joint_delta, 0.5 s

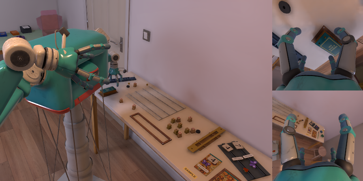R joints 33 72 24 122 -68 73 -80, 376 -285 620, 54 77 -34, 78 -61 -15, 126, tips 0 -73 123, 72 0 123, 0 72 123, -72 0 123. L joints -49 7 53 120 44 -95 93, -53 547 78, 1 -1 -100, 82 -57 2, 108, tips 0 61 123, 61 0 123, 0 -61 124, -61 0 123. Torso joints 581. Base. Camera 728 -792 898, -35 79 -50, 90 43 5

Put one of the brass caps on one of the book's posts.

L565699479288556550262470t500488500i478500500m500520500r522500500 B500500500
